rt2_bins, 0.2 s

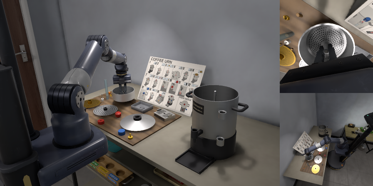R 614 333 854, 1 0 -100, 72 -70 1, 16. Base. Camera -342 -832 1460, 64 67 -38, 71 -70 -6

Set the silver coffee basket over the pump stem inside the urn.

0 126 109 158 128 129 128 233 128 128 128
